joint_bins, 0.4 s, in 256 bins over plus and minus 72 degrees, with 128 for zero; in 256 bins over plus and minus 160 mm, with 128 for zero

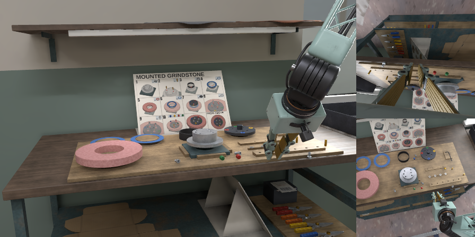R joints -79 43 109 -64 48 -39, 393 682 55, 66 -11 -74, 16 99 0, 19. Torso joints 25. Base. Camera -494 1191 381, 95 -22 -21, -23 -97 -3

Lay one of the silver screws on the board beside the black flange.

128 128 128 128 128 128 27 128 127 48 128
